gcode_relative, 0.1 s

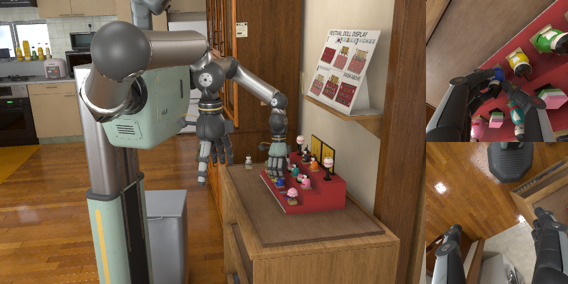R 337 -185 369, 0 0 -100, 0 100 0, 126, tips 0 -75 145, 23 74 147, 0 74 147, -23 74 147. L 385 460 95, 7 -12 -99, 28 95 -9, 19, tips 0 17 145, 23 -12 145, 0 -20 147, -23 -12 145. Base. Camera 675 -1021 727, -35 88 -30, 93 36 -4

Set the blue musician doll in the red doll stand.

T2 G91 G1 X0.1 Y0.0 Z6.9 A0.0 B0.0 C0.0 S25.7
T2 M100 (thumb) 0.0 2.2 0.0
T2 M100 (index) 0.0 -3.9 0.0
T2 M100 (middle) 0.0 -3.6 -0.1
T2 M100 (ring) 0.0 -3.9 0.0
